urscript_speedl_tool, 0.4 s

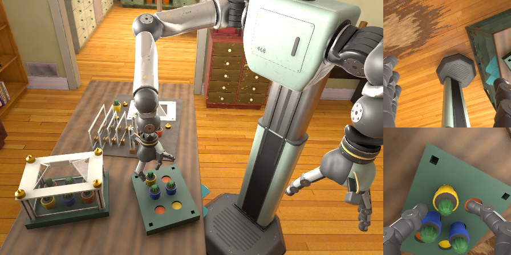R -104 758 695, 0 100 1, 61 0 79, 53, tips 0 -36 145, 23 102 129, 0 35 147, -23 102 130. L 321 470 364, 1 100 0, -91 0 41, 126, tips 0 76 145, 23 -74 147, 0 -74 147, -23 -74 147. Base. Camera 847, 4 61 79, 100 -6 0

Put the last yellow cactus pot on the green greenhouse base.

speedl(in_tool([0.148, 0.073, -0.116, -0.01, -0.01, 0.28]), a=5) # right
rq_move(145) # right
set_thumb([0.000, 0.000, 0.000]) # right
set_index([0.000, 0.000, 0.000]) # right
set_middle([0.000, 0.000, 0.000]) # right
set_ring([0.000, 0.000, 0.000]) # right
speedl(in_tool([-0.001, 0.000, 0.000, 0.00, 0.00, 0.00]), a=5) # left
rq_move(0) # left
set_thumb([0.000, 0.000, 0.000]) # left
set_index([0.000, 0.000, 0.000]) # left
set_middle([0.000, 0.000, 0.000]) # left
set_ring([0.000, 0.000, 0.000]) # left
set_base([0.000, 0.000, 0.000])
